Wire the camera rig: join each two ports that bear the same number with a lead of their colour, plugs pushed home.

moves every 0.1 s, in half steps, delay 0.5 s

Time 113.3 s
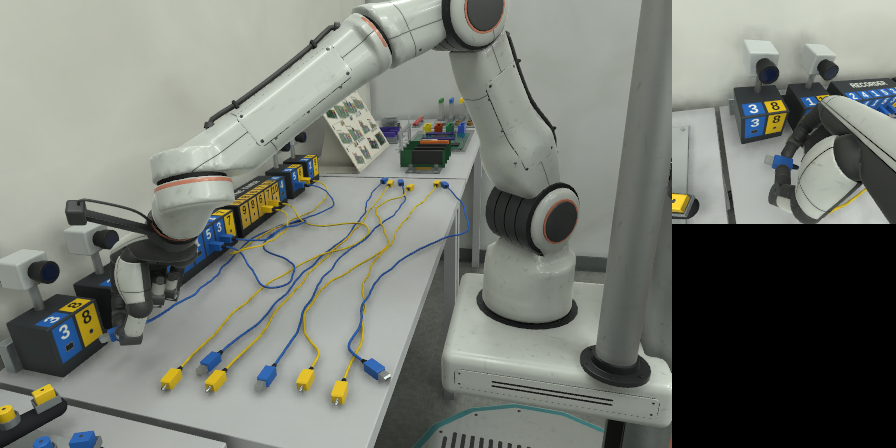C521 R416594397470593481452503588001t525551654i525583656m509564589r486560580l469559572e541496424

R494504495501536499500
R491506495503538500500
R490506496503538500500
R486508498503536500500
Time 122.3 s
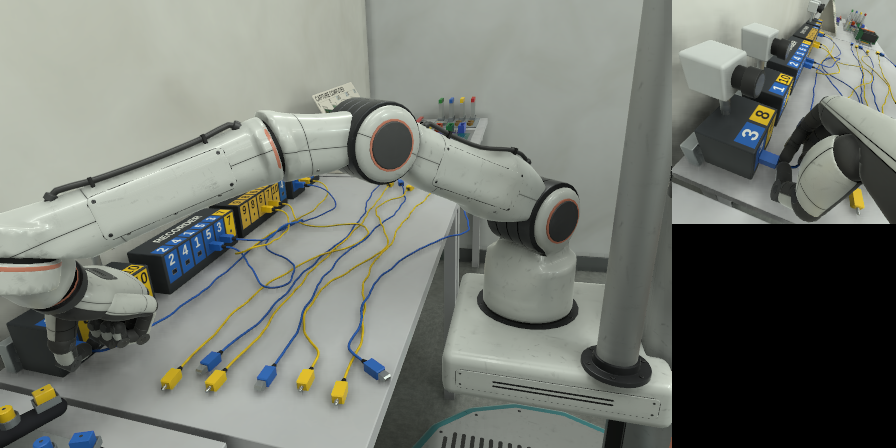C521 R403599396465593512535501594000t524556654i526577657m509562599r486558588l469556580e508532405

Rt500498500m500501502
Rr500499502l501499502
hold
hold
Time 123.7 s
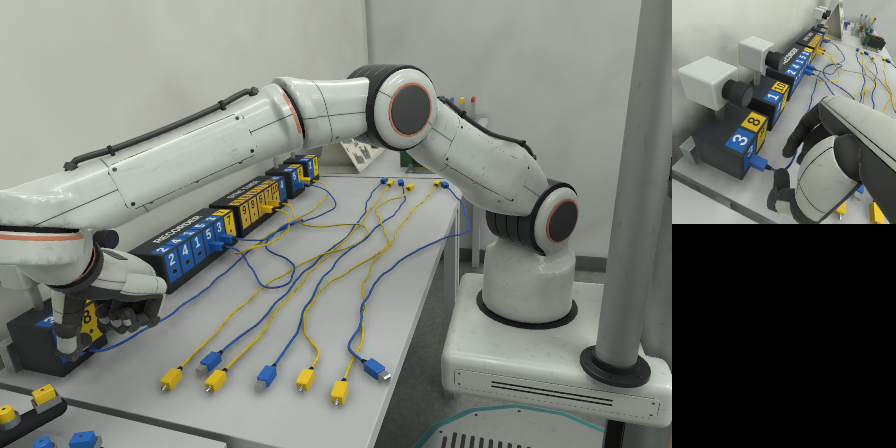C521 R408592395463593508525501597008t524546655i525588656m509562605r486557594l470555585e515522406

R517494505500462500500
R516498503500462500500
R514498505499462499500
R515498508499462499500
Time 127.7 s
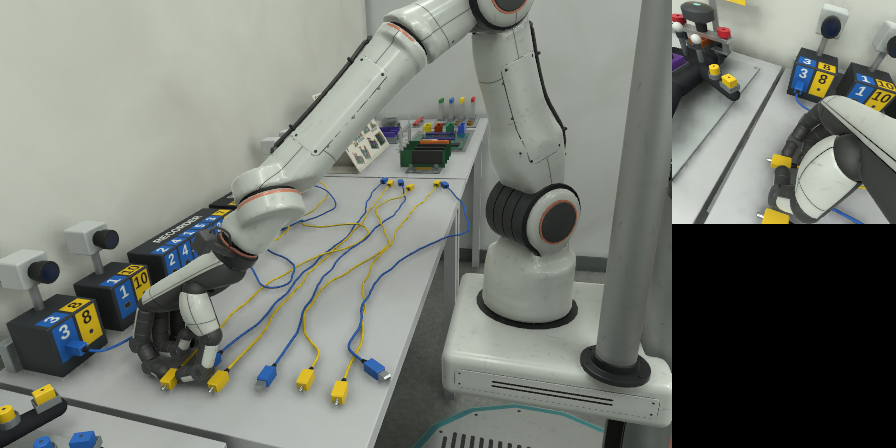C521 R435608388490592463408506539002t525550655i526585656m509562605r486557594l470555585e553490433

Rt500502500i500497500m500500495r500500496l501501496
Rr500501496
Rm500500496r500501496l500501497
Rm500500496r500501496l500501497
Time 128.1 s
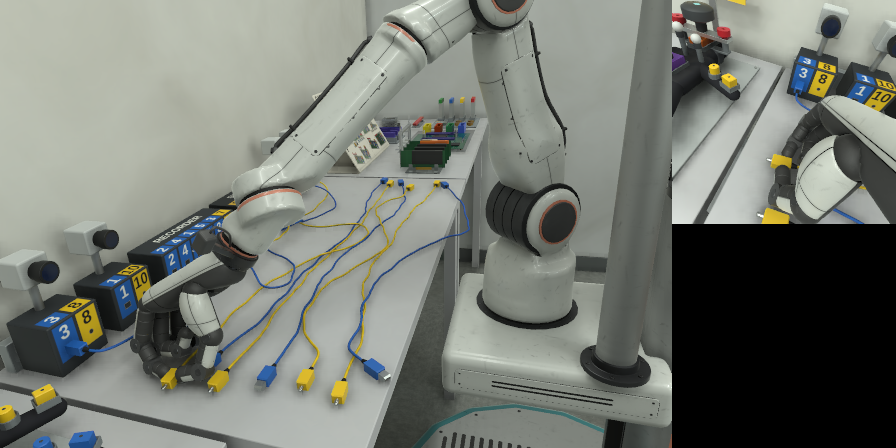C521 R435608388490592463408506539000t525551654i526584655m509561602r486557591l470556582e553490433

R500494503t500503498i501496498m500501496r500501496l500501497
R502476507t500504498m500501497l500501497
R502454515500502500500t500505498i501495498m500501497r499502498
R506438535500508500500t500506498i501494498m500502498r499502498l500501498
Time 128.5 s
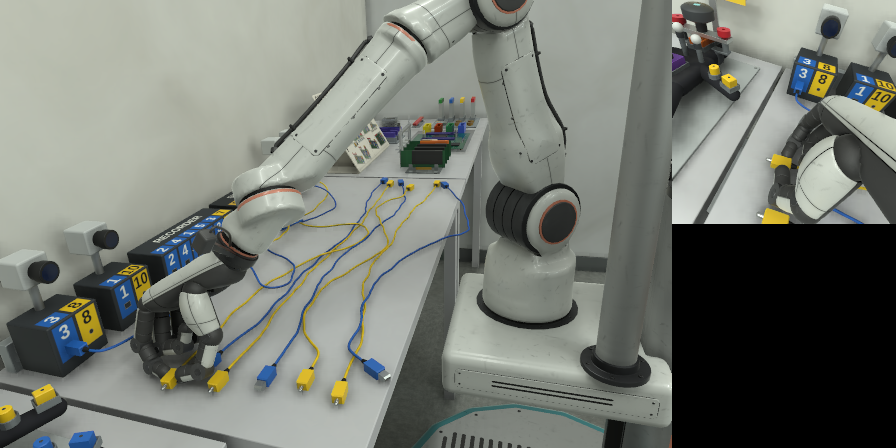C521 R435608388490592463408506539000t525551654i525583656m509561596r486557586l470557578e553490433

R512434556499516499500
R515456573496526499500t500507498i501493497m500501499r500502499
R515480586496534499500t501508497i502492496
R516498590497536497500t501509496i502491495r500501499
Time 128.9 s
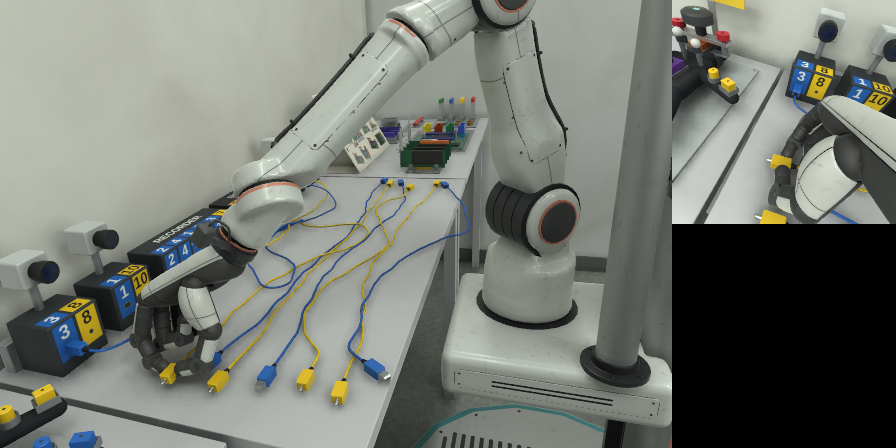C521 R435605389490592463408506539001t525551654i526583656m509562591r486558581l469559574e554490433

R516500590497536497500t501510495i502489494
R518502588496538496500t501511495i501488494
R518500588497538497500i502488494
R516500590497538497500
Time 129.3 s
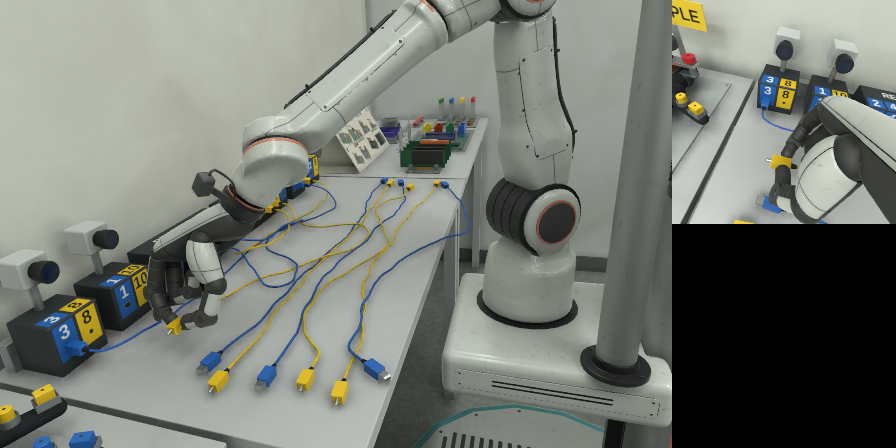C521 R437594402485592463415507552001t524551654i526583657m509564589r486561580l469559572e564487438

R516500590497536497500
R515500588498536496500
R516500587498538496500
R516500587497538497500
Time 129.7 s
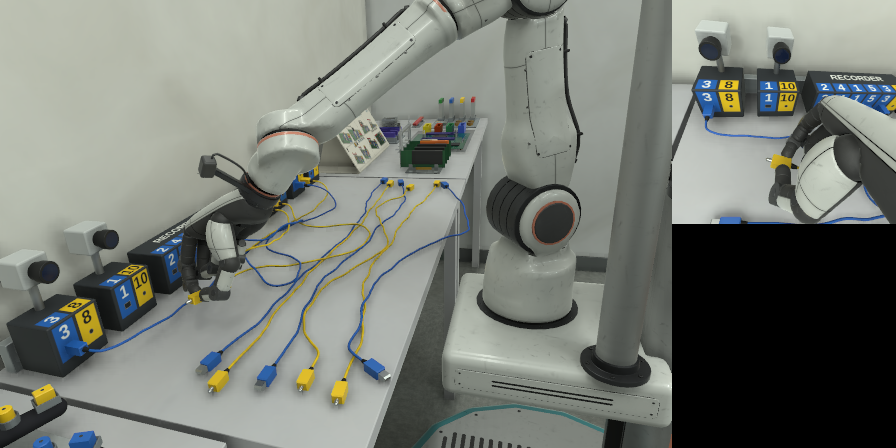C521 R439594421477591464432511573001t525551654i525583656m509564589r486561579l469559572e569487440

R516500590497538497500
R516500590497538497500
R515500588497538497500
R513500587497538497500
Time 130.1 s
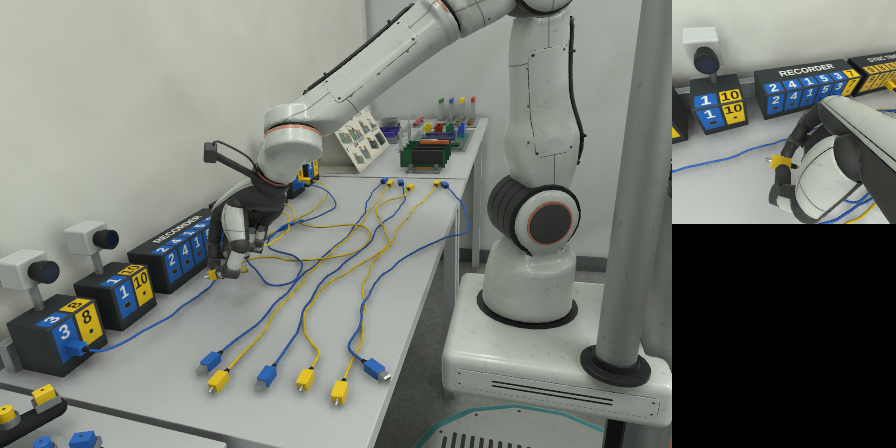C521 R442593440470590469454515588001t525551654i526583656m509564589r486561579l469559572e572486441

R515500588498538496500
R515502588498538496500
R515502588499538499500
R513502587497538497500
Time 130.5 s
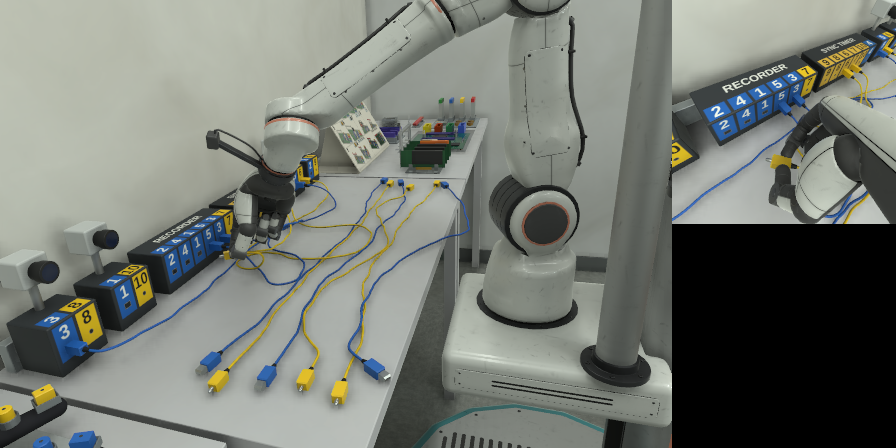C521 R445593459463589474480519596001t525551654i526583656m509564589r486561579l469559572e572486442

R507504585497538497500
R489514581498536496500
R471526571500534497500
R463528550499526499500
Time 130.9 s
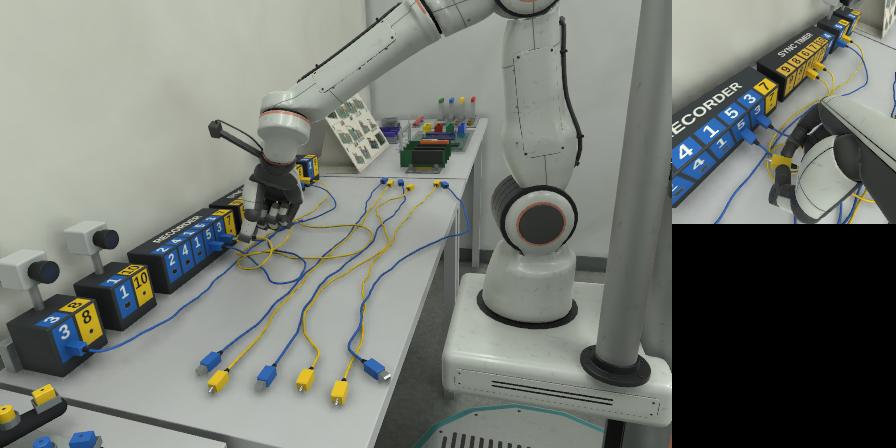C521 R448593478459590482507522597001t525551654i526583656m509564589r486561579l469559572e569487443

R466524529500516500500
R481514512
R495504503
R500498500501502501500t501509496i501490494
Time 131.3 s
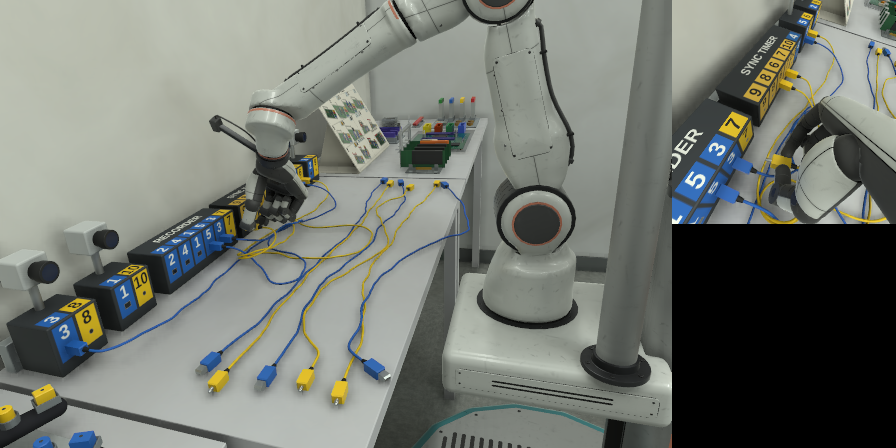C521 R447595496458590490533525591001t525551654i526583656m509564589r486561579l469559572e560488446

Rt501505498i501493496
R500500500500500500500t501504499i501495497
hold
R503498500
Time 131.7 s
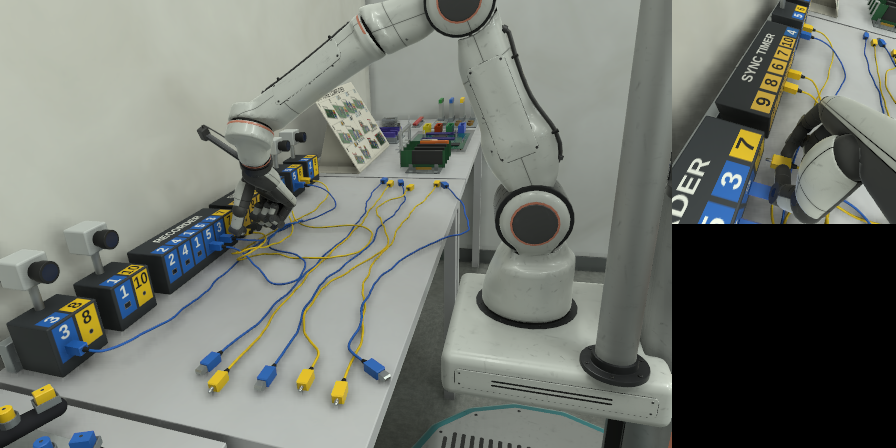C521 R441600502457590494542525587001t525551654i526583656m509564589r486561579l469559572e548491449

hold
R500496500503498500500
R497496500504498501500
R497496500
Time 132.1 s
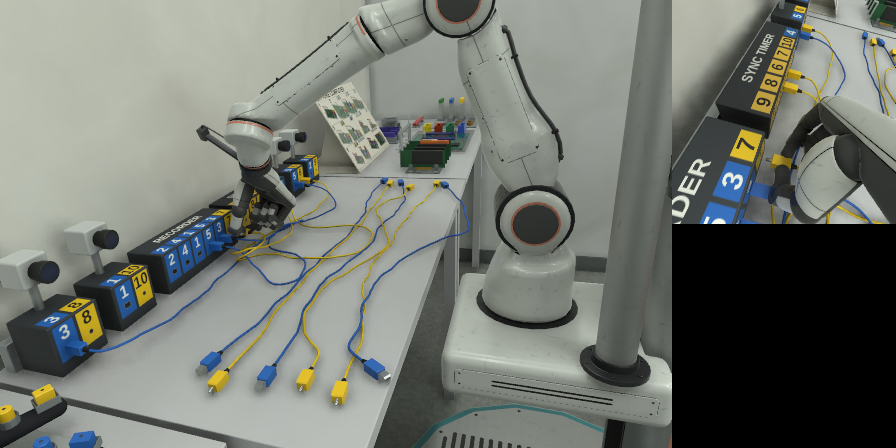C521 R440600502457590495543525587001t525551654i526583656m509564589r486561579l469559572e547491449

R496498502
R495498503
R493500502
R492498503
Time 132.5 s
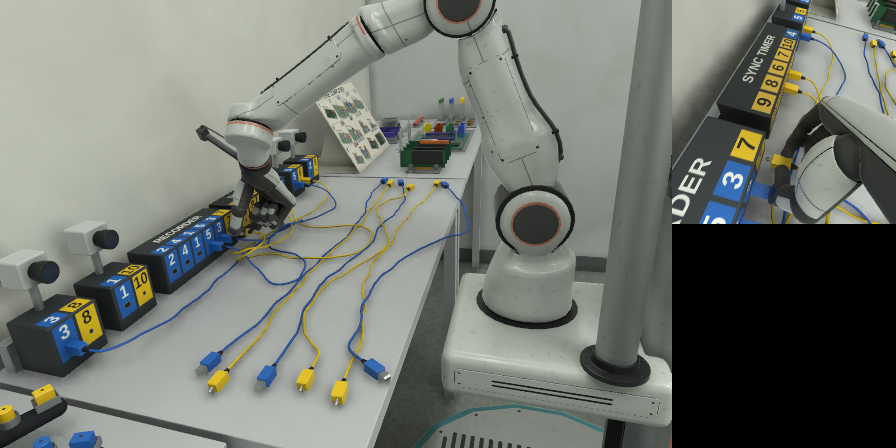C521 R440600502457590495542524588001t525551654i526583656m509564589r486561579l469559572e548491449

R493498505
R493498505
R492498503i501494497
R490498502t501507498i501493497
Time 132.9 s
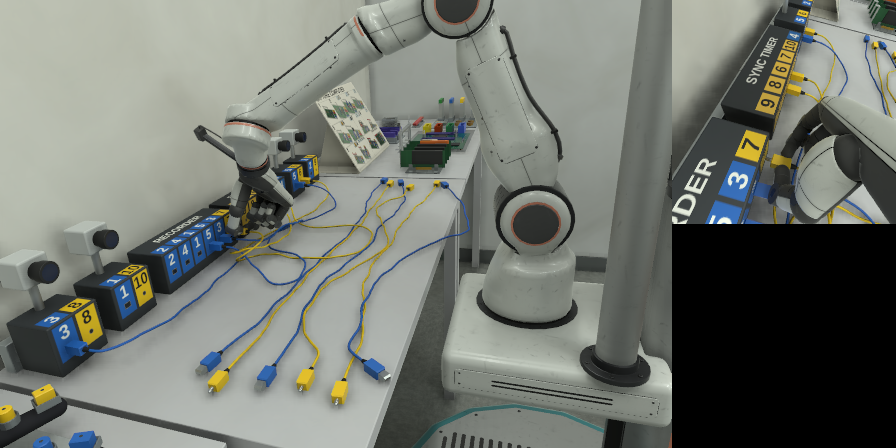C521 R439599502457590496542524588001t525551654i526583656m509564589r486561579l469559572e547492449

R490500502t501506498i501494498
R492500500
R492498500t501506497i501493497
R493498502t502508497i501492496
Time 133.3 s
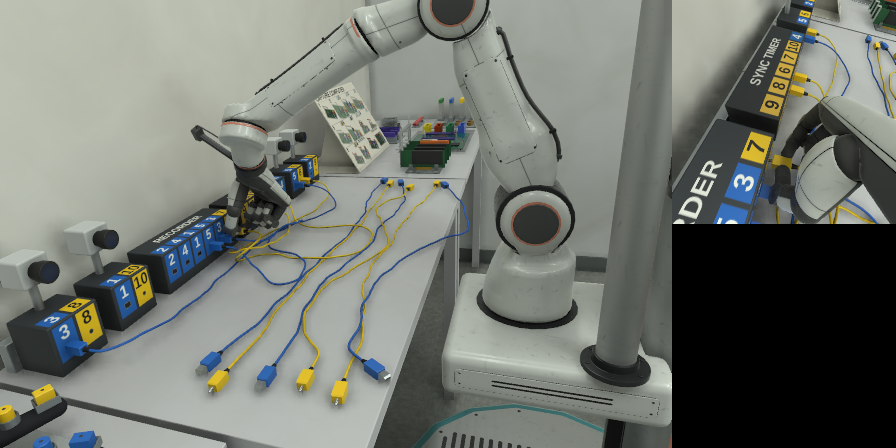C521 R437599503457590496542524588001t524551654i526583656m509564589r486561579l469559572e545492450

Ri502490495
Rt503510496i502489495
Rt503511495i502488494
hold
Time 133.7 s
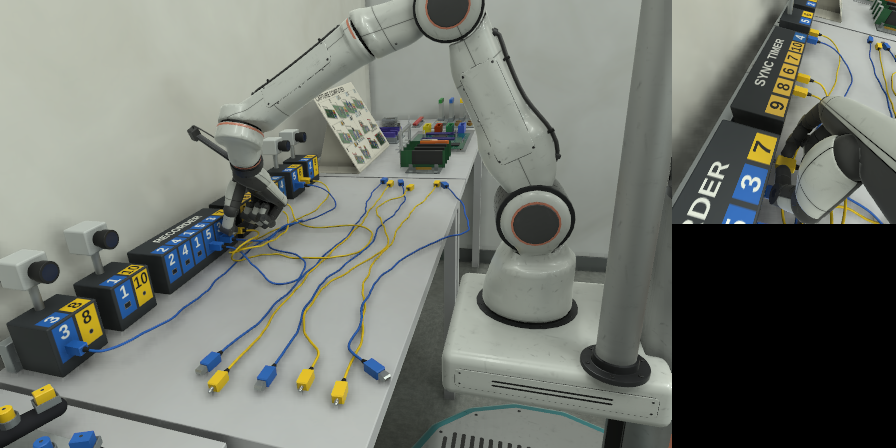C521 R436599503457590496542524588001t524551654i526583656m509564589r486561579l469559572e544493450

hold
R500498500t502506498i501494497
R503498500t500500501i500499500
Rt500499500i500501500
R504498498t500498500i500502500
R519498493505496497500t500498499i500502499
R536496490511490494500t500497500i500502500
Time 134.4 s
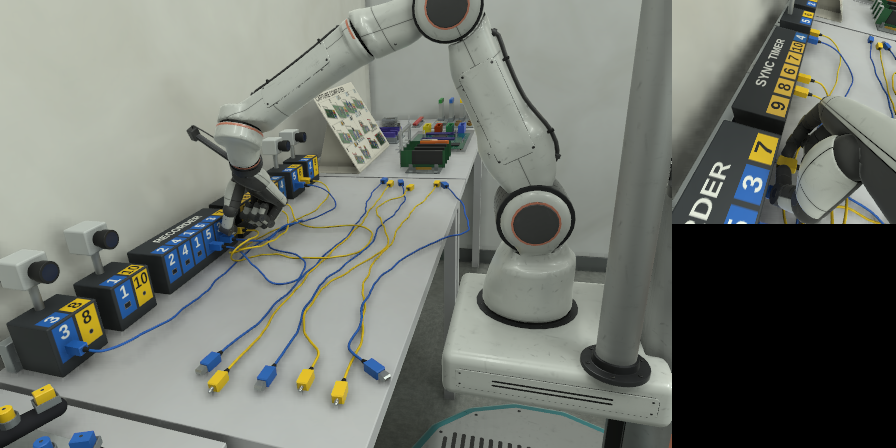C521 R435599503457590496542524588001t523552654i526583656m509564589r486561579l469559572e543493450

R536496490514486494500
R524498492512488495500m500500501r500500501l500500501
R512500495507492495500t500499500m500499507r500499502l500499502
Rm500497510r500497509l501497508
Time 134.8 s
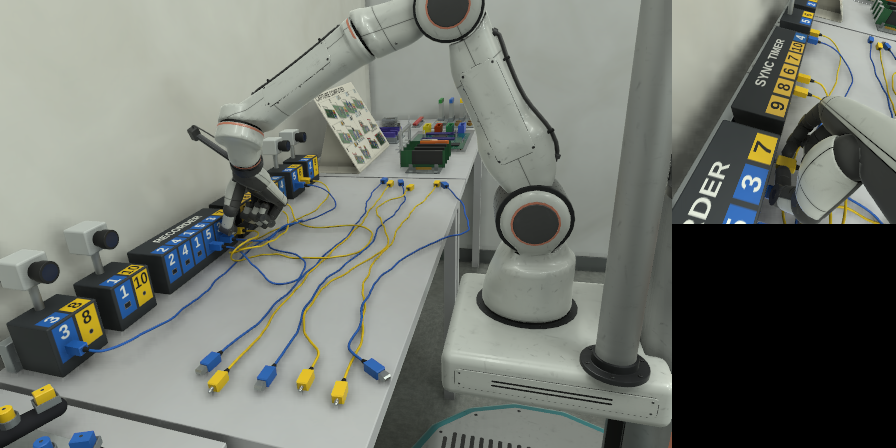C521 R436599503457590496541523588004t524550654i525585656m509564589r486561579l469559572e544493450

Rt501499500m500498511r500498506l501498505
Rm500500508r500496506l501498507
Rt501503500i500498500m500501506r500499507l501499506
Rt500505500i500495500
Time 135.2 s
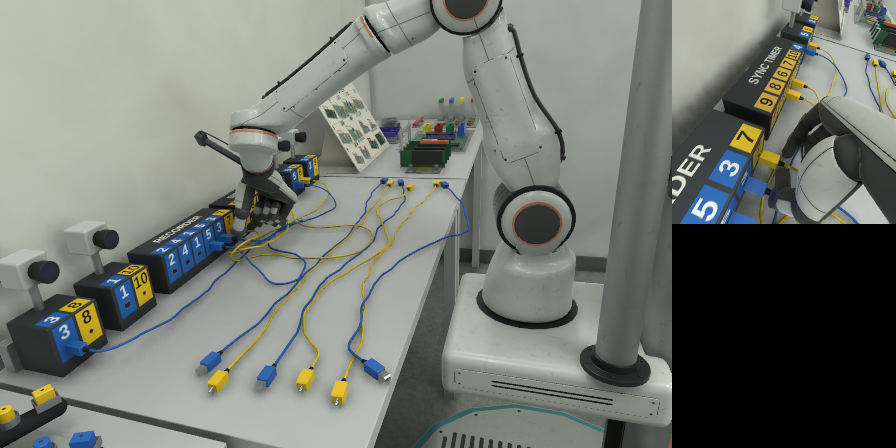C521 R442599501461592501534514593007t523547654i525587656m509564590r486561580l468559572e549491448

hold
Rt500503500i501495500
Rt500502500i501495500
Rt500502500i500495500
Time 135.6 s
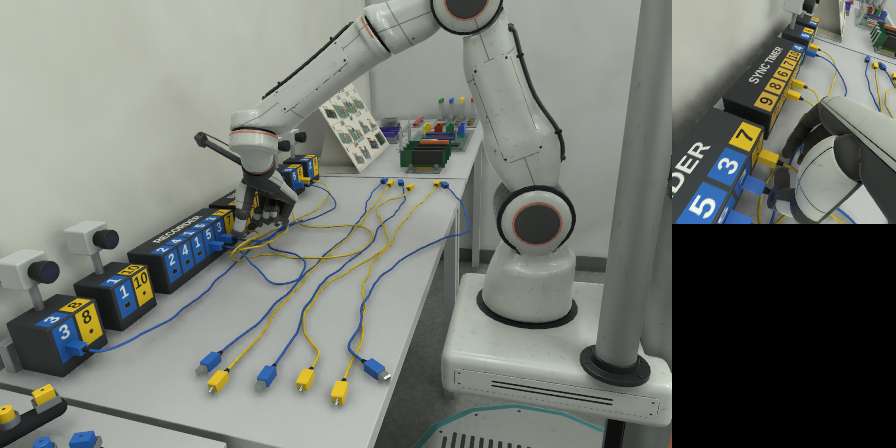C521 R442599501462592501534513593006t524547654i525587656m509562603r486556588l469556580e549491448

Rt500503500i500495500
Rt500504500i500495500
Rt500504500
Rt501503499i501496498
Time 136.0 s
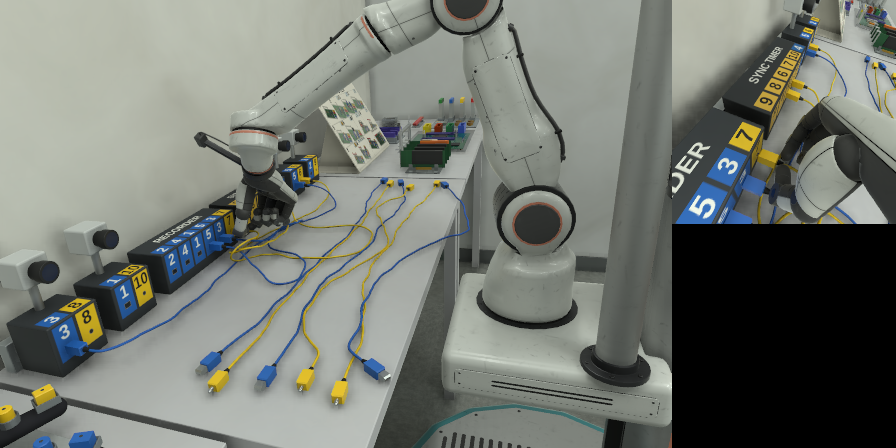C521 R442599501462592501534513593000t524552654i526581657m509562605r486557593l470556584e549491448

Rt501504498i501495497m500500498r500500498l500500499
Rm500500497r500500497l500500498
Rl500500497
Rm500500498r500501498
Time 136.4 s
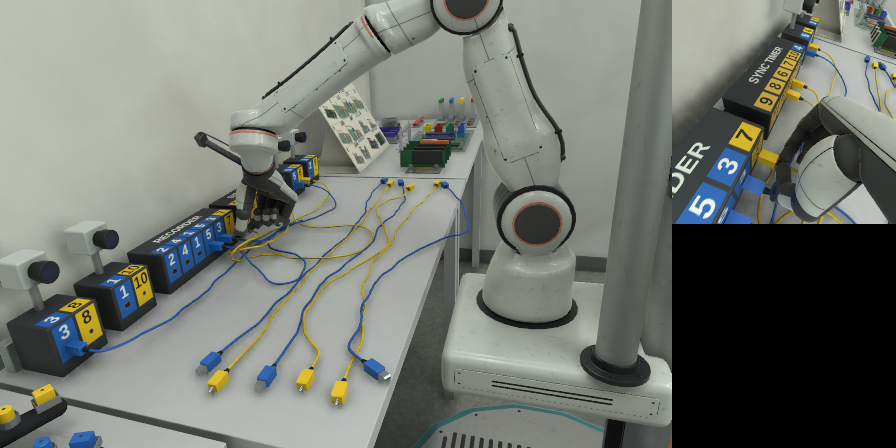C521 R442599501462592501534513593000t524554655i526577657m509562605r486557593l470556584e549491448

R500498500
R496496502
R489494503
R483494504
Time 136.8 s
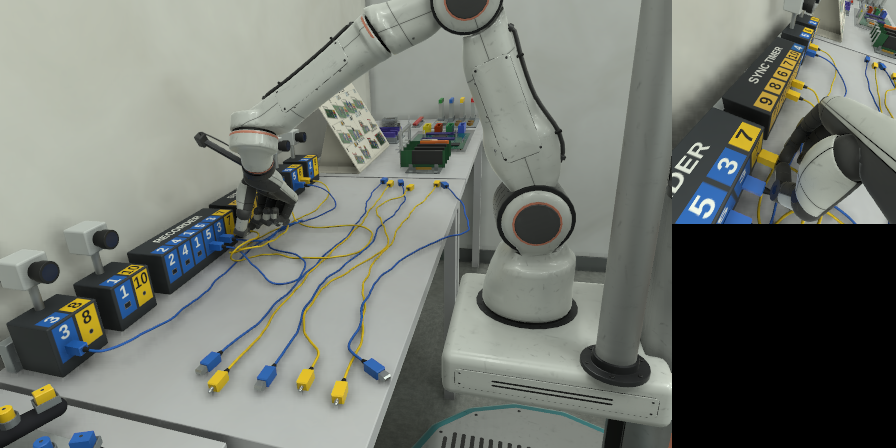C521 R442599501462592501534513593000t524555655i526576657m509562603r486557591l469556583e549491448

R482496502
R483496504t501504498i501494497m499500499r500500499l501501499
Rm499500498
Rt501505498i502492497m500500498r500500498
Ri502492496l500500499
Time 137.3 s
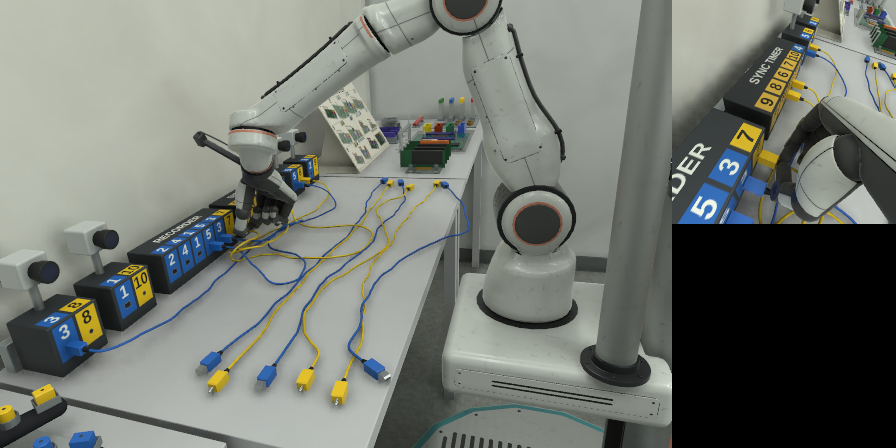C521 R442599501462592501534513593000t524555655i526576657m509562601r486558590l469556581e549491448

R486494501m500500499
R493496502t500502498i500496497m500500501r500500501l500500501
R500496500500500500500t500495500i499504499m500500503r500500503l500500502
R503498500t500490501i499510499r500498504l500500502
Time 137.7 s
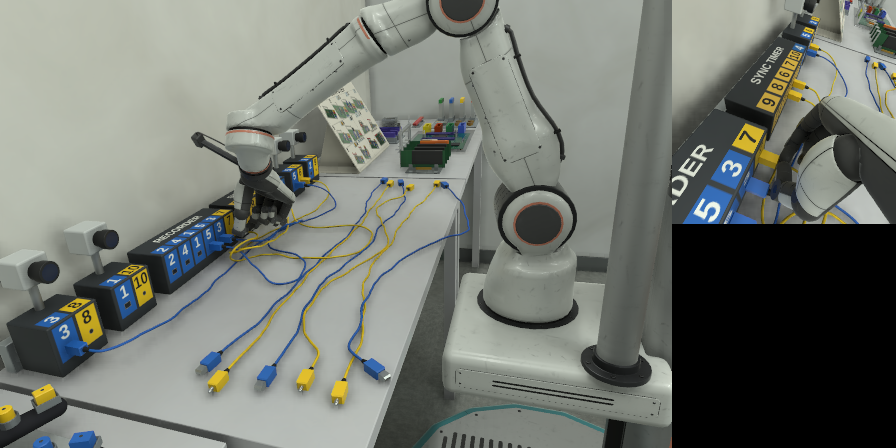C521 R441599502462593501535513593000t524556654i526577657m509562600r486558589l470556580e548491448

Rt500490501i499511500m499500503r500500503l500500502
Rm499500503r500500503l500500502
Rt500498500i499502500
Rm500500502l501499501
Rl501499501
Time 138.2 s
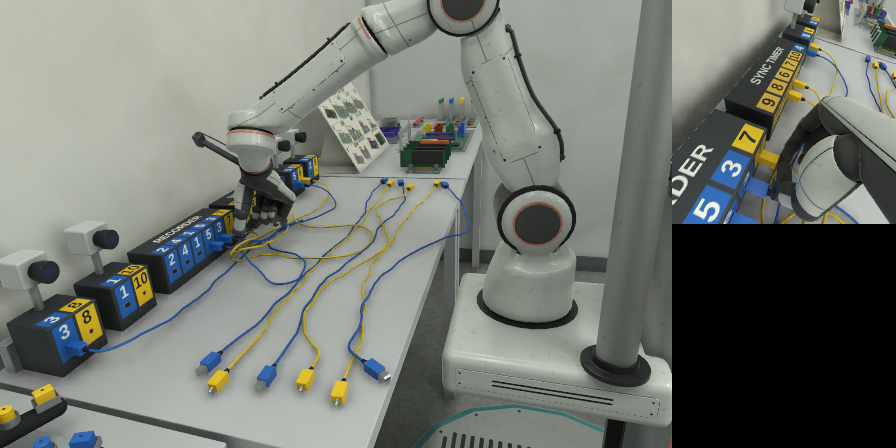C521 R441599502462592501535514593000t524555654i526577656m509562600r486558589l469556581e548491448

Rl501499501
hold
R507488498
R518468495
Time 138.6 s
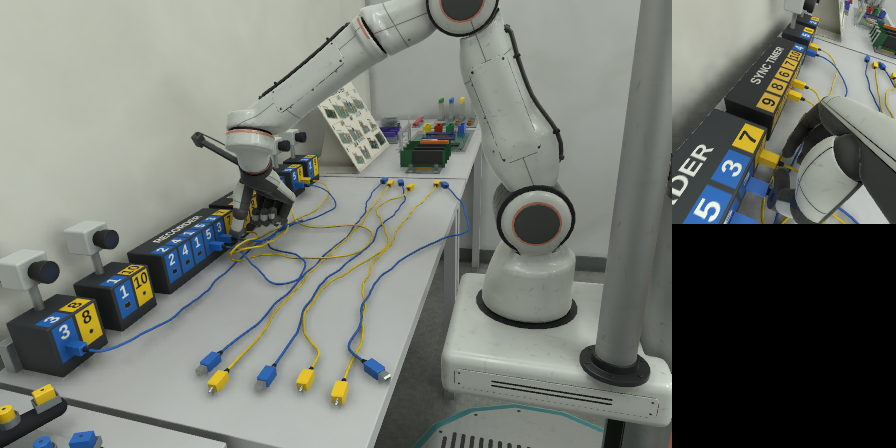C521 R441599502462593501535513593008t524546655i525588656m509562605r486557594l469556584e548491448

R536450502500504500500
R555444517501512499500
R566454540501522496500
R569476564503530494500
R568494580503536494500
R567502587504538493500
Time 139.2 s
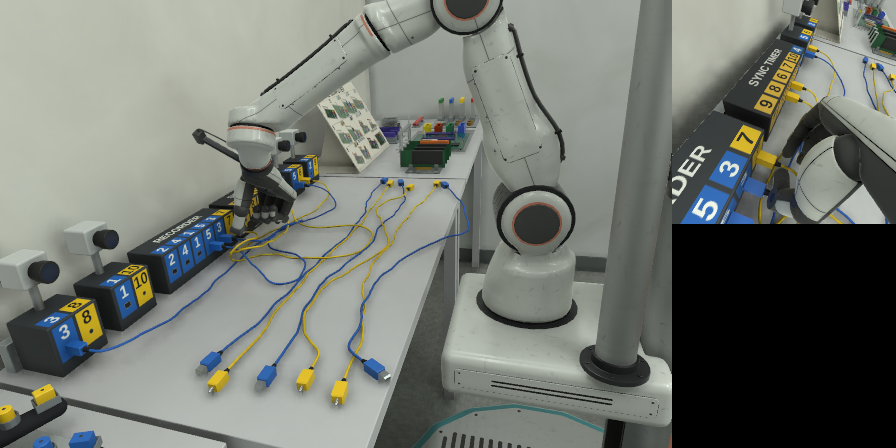C521 R443596501462592501535513593008t524546655i525588656m509562605r486557594l470555584e551490447

R567502587504538493500
R567504587504540493500
R567502587507540493500
R569504588505538491500
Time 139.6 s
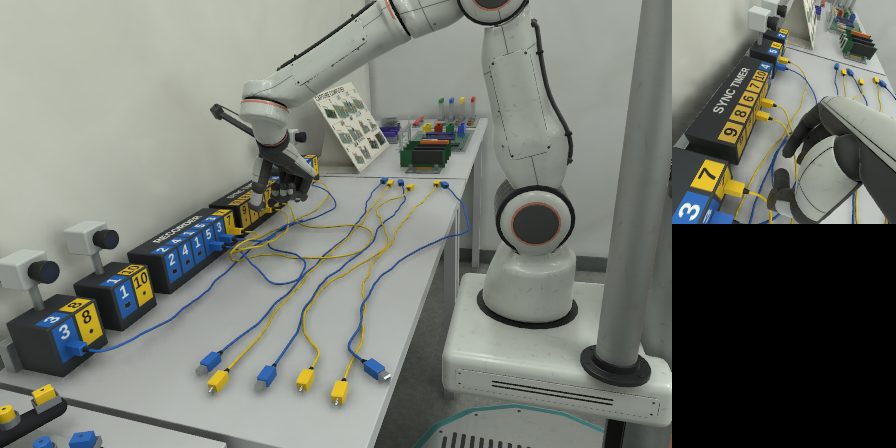C521 R456587509464593507548512587008t524546655i525588656m509562605r486557594l470555584e559488447

R566502588505538491500
R566502588505540494500
R566502588505540494500
R567504587505538491500
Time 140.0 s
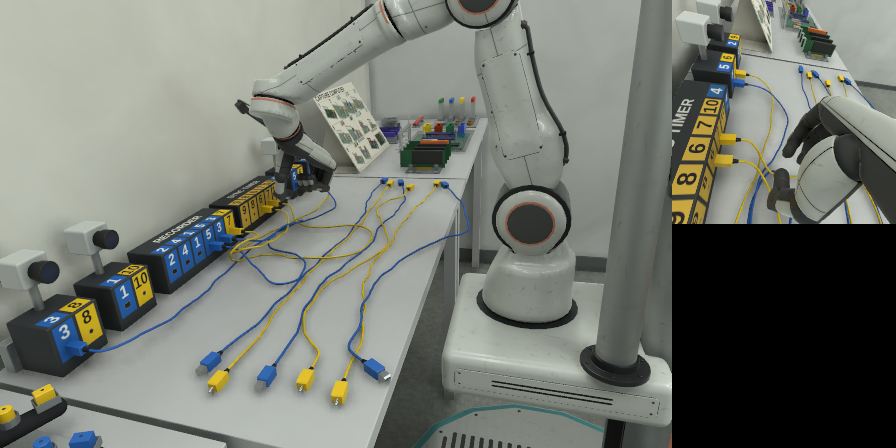C521 R470588528471594518570508571008t524546655i525588656m509562605r486557594l470555584e556489451

R566504586505536491500
R566504586505538494500
R566502588505538494500
R566502588507538493500
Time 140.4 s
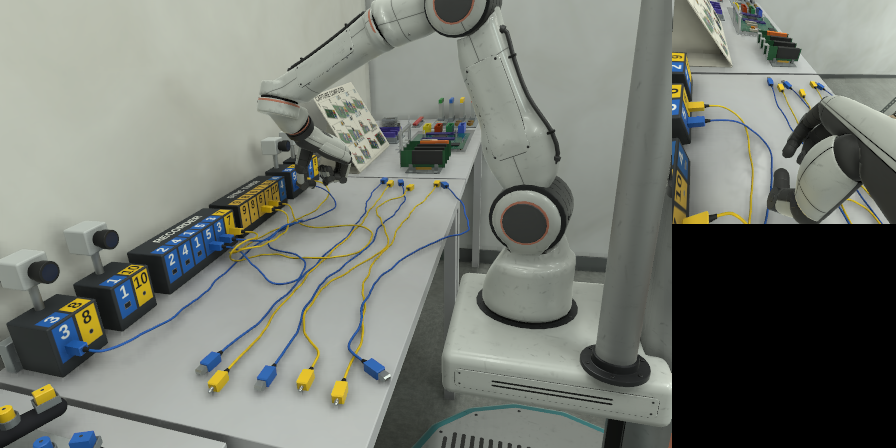C521 R484588547482595527587503548008t524546655i525588656m509562605r486557594l470555584e550492458

R566508586507536493500
R566516586505536494500
R564526582505534494500
R561534576505530494500
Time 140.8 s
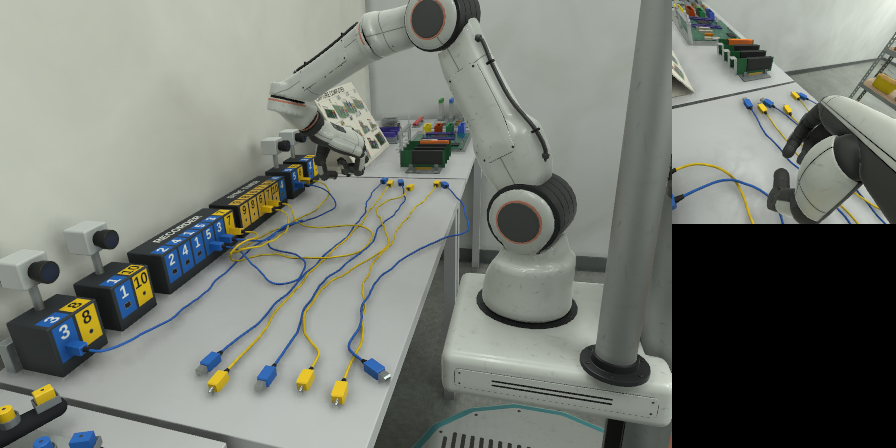C521 R499589566495595532597498522008t524546655i525588656m509562605r486557594l470555584e544497470

R553538564504524496500
R541536547503518497500
R527524530503512497500
R512508511
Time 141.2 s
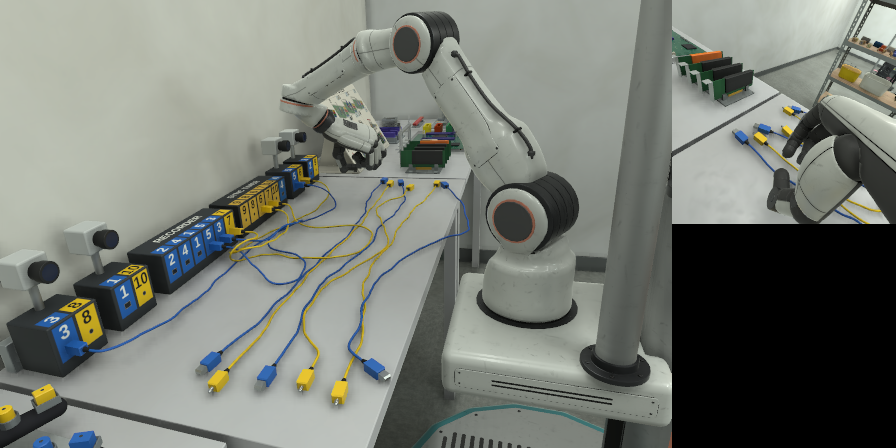C521 R513590585508594534600493495008t524546655i525588656m509562605r486557594l470555584e539507485

R503498500
hold
hold
hold
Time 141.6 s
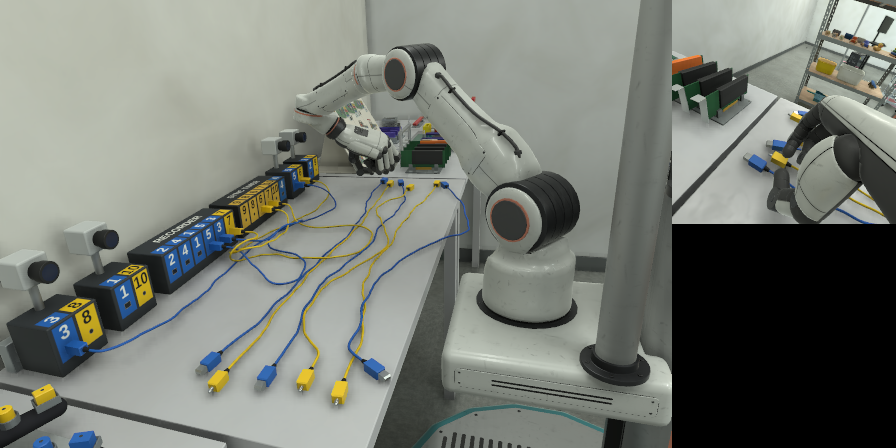C521 R525598600518593533596490475008t524546655i525588656m509562605r486557594l470555584e537521499

R501498496
R500498494
R500496494
hold
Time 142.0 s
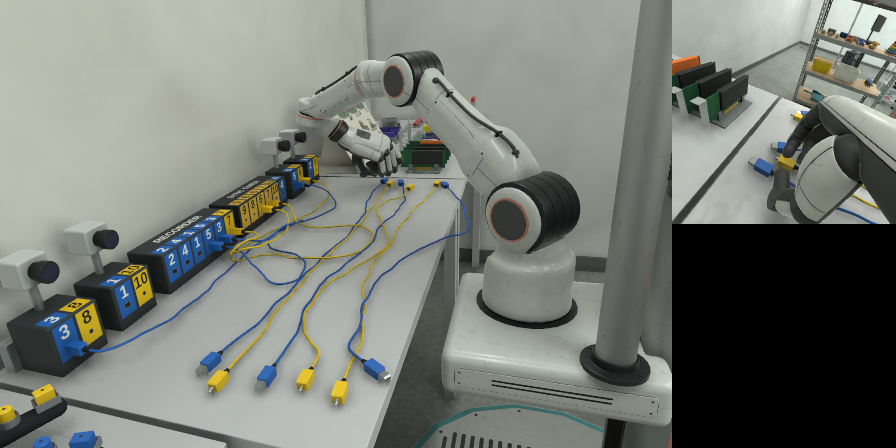C521 R526600601520592533596489473008t524546655i525588656m509562605r486557594l470555584e537523501

hold
hold
R506504511
R508512524501502501500
R510520528
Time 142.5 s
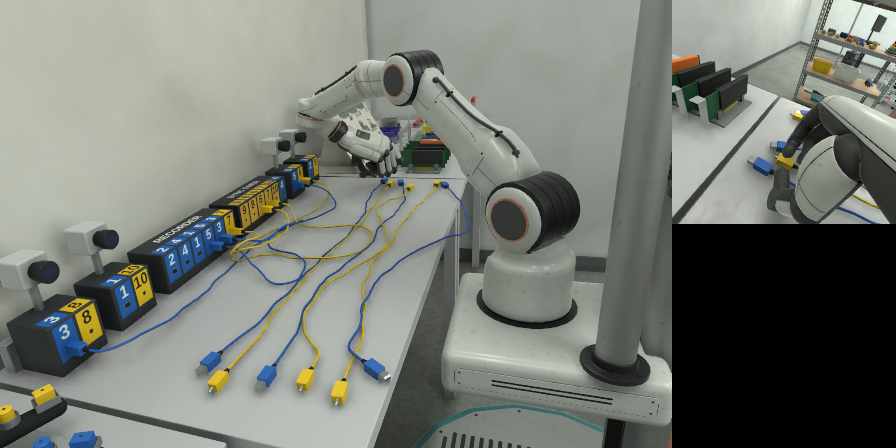C521 R526600601520592533596489473008t524546655i525588656m509562605r486557594l470555584e537522501

R508524524500502500500
R508524512
R504520504
R501510499
Ri501500500
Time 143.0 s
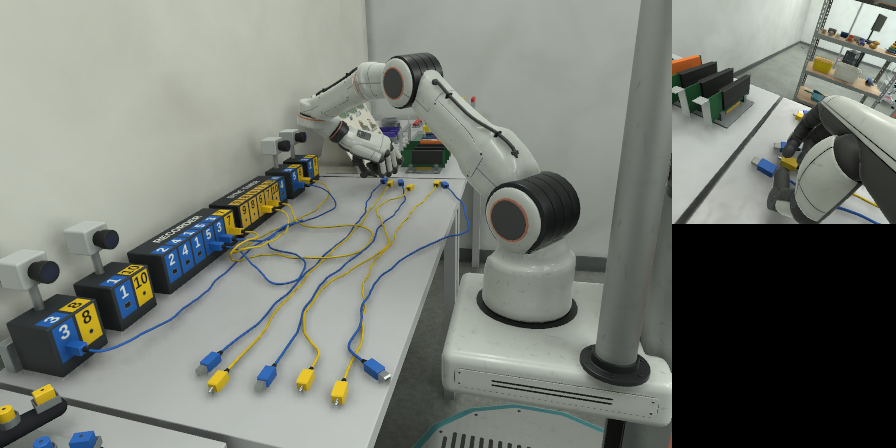C521 R527601604520592533596490473008t524546655i525588656m509562605r486557594l470555584e536524503

hold
Ri500499500
Rt500501500
Rt500504500i500495500
